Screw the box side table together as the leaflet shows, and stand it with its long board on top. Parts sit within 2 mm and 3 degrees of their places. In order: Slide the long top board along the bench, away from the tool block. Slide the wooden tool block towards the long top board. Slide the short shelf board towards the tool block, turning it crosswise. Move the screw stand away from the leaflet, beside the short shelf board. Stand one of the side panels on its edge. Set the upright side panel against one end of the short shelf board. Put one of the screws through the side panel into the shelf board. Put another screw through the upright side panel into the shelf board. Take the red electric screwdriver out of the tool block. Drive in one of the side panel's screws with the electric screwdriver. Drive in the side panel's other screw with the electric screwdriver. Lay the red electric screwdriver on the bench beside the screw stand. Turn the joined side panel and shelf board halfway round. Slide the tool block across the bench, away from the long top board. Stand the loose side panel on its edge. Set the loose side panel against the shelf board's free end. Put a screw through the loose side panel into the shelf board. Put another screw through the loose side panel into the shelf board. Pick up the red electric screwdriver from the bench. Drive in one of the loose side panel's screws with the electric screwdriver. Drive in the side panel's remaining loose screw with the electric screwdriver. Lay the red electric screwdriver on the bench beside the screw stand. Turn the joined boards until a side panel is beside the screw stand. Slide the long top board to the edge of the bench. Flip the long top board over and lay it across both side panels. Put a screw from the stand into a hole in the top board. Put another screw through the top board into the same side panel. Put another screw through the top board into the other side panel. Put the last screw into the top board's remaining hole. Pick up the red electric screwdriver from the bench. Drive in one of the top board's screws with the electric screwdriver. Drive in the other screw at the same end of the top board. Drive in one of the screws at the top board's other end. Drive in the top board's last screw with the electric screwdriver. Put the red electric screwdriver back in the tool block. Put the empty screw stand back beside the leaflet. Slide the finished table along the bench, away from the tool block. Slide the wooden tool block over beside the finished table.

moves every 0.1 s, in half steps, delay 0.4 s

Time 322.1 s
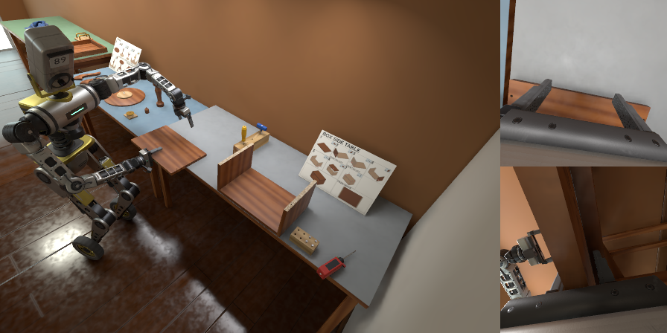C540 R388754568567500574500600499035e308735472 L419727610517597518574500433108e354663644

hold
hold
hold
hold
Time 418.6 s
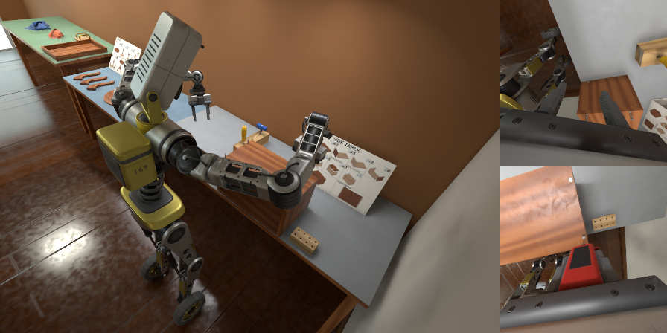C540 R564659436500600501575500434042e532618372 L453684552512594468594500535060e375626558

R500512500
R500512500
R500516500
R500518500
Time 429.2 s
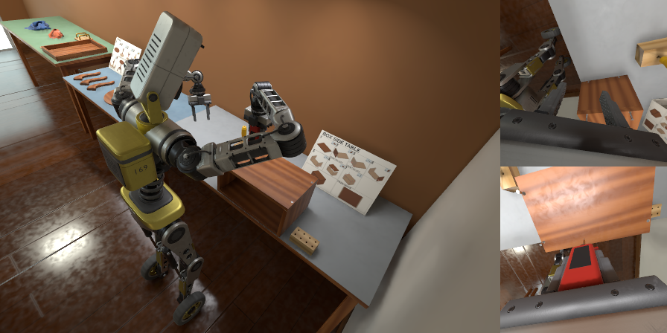C540 R517654477500600500577500436042e536601405 L453684552512594468594500535060e375626558

R425498564502502502500
R442506549
R465510531
R485506513
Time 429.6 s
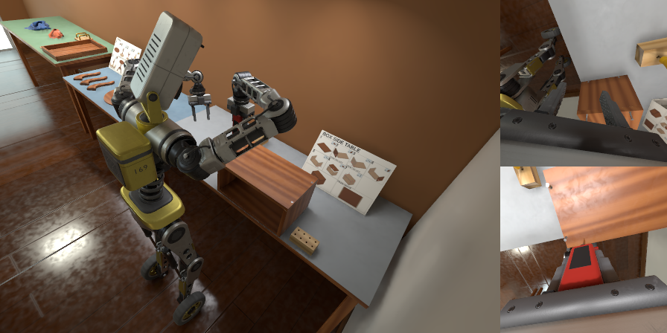C540 R497653495501600500576499435042e528593430 L453684552512594468594500535060e375626558

hold
hold
hold
R502516498500500498500
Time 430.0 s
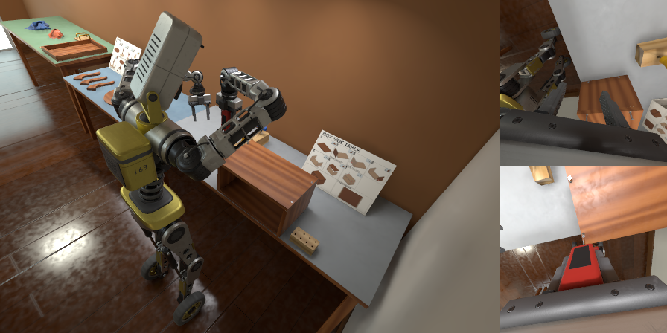C540 R489654502500600501575501434042e523593439 L453684552512594468594500535060e375626558

R500530498
R500524498
hold
R500498500
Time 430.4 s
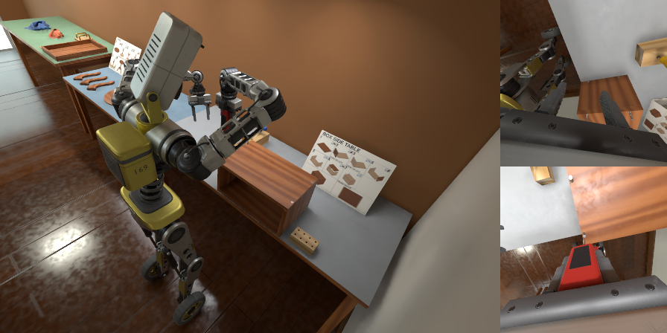C540 R489656502500600501575500434042e524593439 L453684552512594468594500535060e375626558

hold
hold
hold
R500502500
R498510500
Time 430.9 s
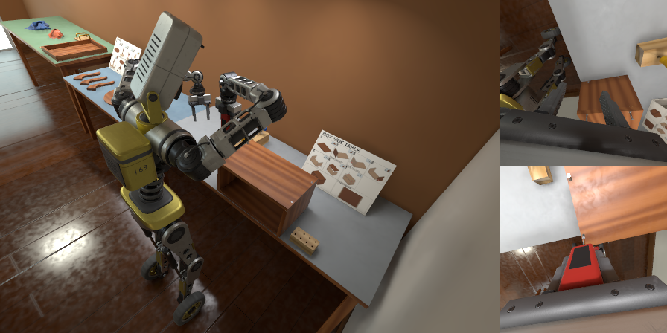C540 R489659502501600501575500434042e524594439 L453684552512594468594500535060e375626558

R498516500
R500518500
R500516500
R500514500
R500514500
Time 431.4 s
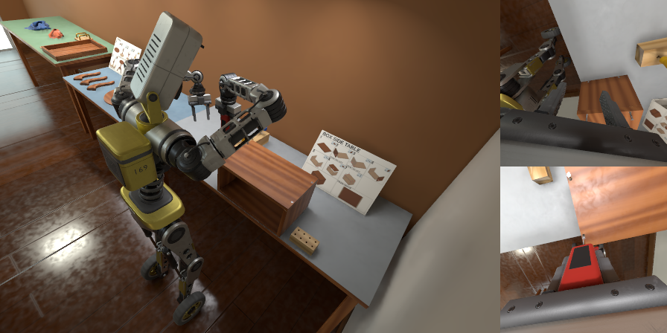C540 R489661502500600501575500434042e524595440 L453684552512594468594500535060e375626558

R500518500
hold
R500520498498502500500
hold
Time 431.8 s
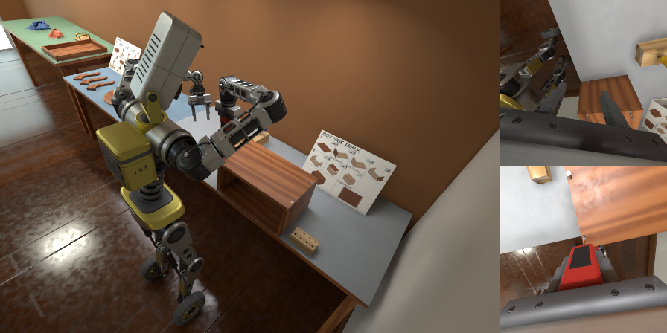C540 R488663502500600501575501434042e525596440 L453683551513594468594500535060e375626558

R502518500
R502518500
R502518498
R500518496
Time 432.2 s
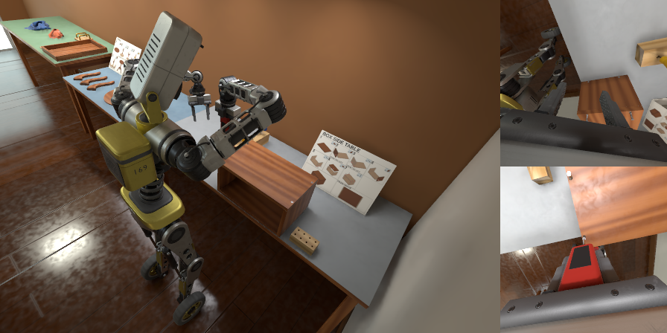C540 R488663502501600502575500434042e525596441 L453684551513594468594500535060e375626558

R500518496
R498518498
R498518500
R498518500
